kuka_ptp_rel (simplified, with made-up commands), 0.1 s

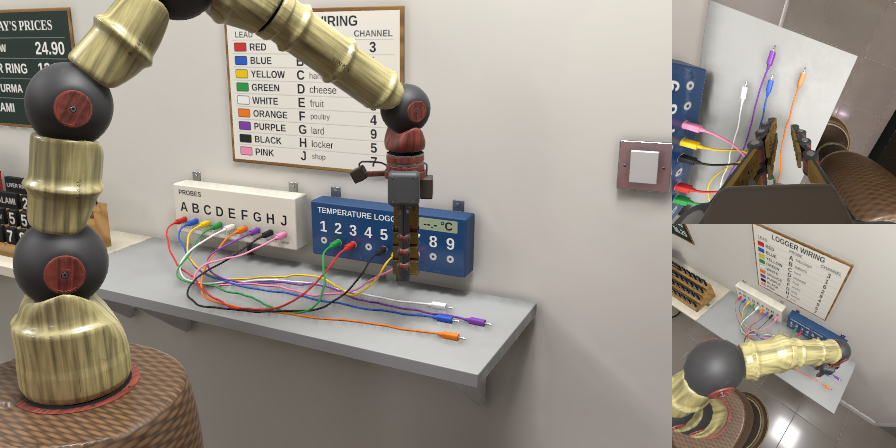R joints 37 9 25 91 1 54 32, 484 -334 116, 1 1 -100, -94 -34 -1, 22. Torso joints 146. Base. Camera -637 -837 549, 83 48 -28, 49 -87 -3

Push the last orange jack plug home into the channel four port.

PTP_REL {A1 1.65, A2 2.22, A3 0.09, A4 -1.70, A5 0.08, A6 -0.37, A7 4.29}
